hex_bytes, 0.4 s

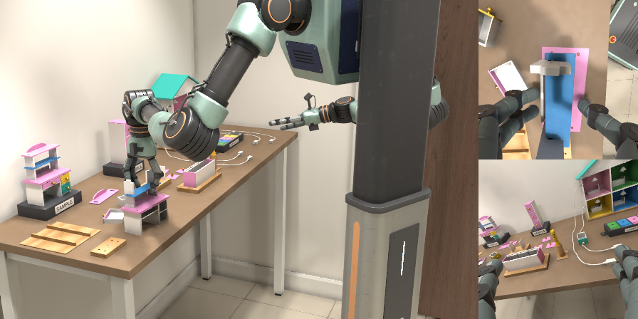R 132 506 1922, -94 26 23, 31 28 91, 126, tips 0 -75 146, 12 74 147, -12 74 147. L -267 566 1490, -2 100 1, 86 2 -50, 45, tips 0 32 146, 12 -30 147, -12 -30 147. Base. Camera 682, 0 31 95, 100 1 0

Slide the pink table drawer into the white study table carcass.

800800800800800800000800800800800800800800800800801843800800800800A42800800800800800800800800800800800800
